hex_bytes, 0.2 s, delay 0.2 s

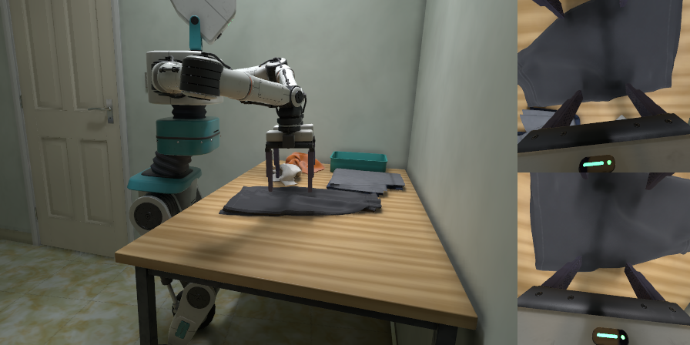R 97 263 975, 5 100 -1, 98 -5 -18, 104. L 128 260 1142, 7 100 -1, -98 7 18, 105. Base. Camera 1120, 0 22 98, 100 -2 0

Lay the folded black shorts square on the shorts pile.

7FE7FE8EB81F7FF80330A8008048ED7E87FD8052F0800800800
